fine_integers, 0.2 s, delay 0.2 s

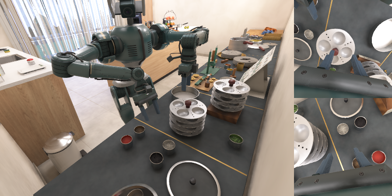R 468 -181 908, 47 4 -88, 8 -100 0, 64. L 499 12 1013, 1 -1 -100, -37 93 -1, 52. Base. Camera 925 -500 1350, -72 46 -52, 58 81 -7
46782,-18067,90832,-30255,-1235,-7493,6389,49912,1241,101286,-5908,30803,-104,5185,0,0,0

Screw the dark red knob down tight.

46800,-18037,90844,-30261,-1233,-7494,6389,44935,3636,105659,-5903,30858,-68,5185,1,0,0
